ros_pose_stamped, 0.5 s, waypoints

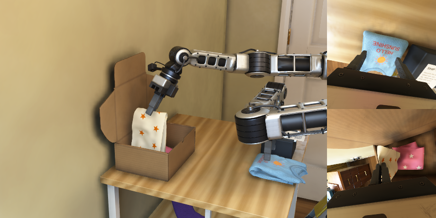R 677 34 200, 41 33 -85, -17 -89 -43, 4. L 280 -26 70, 0 1 -100, -18 -98 -1, 81. Base. Camera 337 1217 652, 23 -91 -34, -97 -24 0
right_pose: {position: {x: 0.6773, y: 0.0344, z: 0.2002}, orientation: {x: -0.954, y: 0.126, z: -0.187, w: 0.199}}
right_gripper: {position: 0.0040}
left_pose: {position: {x: 0.2803, y: -0.0263, z: 0.0700}, orientation: {x: -0.996, y: 0.091, z: 0.003, w: 0.005}}
left_gripper: {position: 0.0810}
base: {forward: 0.0000, left: 0.0000, turn_left: 0.000}

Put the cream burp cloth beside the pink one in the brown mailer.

right_pose: {position: {x: 0.6783, y: 0.0387, z: 0.1902}, orientation: {x: -0.953, y: 0.126, z: -0.188, w: 0.199}}
right_gripper: {position: 0.0054}
left_pose: {position: {x: 0.2804, y: -0.0268, z: 0.0710}, orientation: {x: -0.996, y: 0.091, z: 0.003, w: 0.005}}
base: {forward: 0.0001, left: 0.0000, turn_left: 0.000}
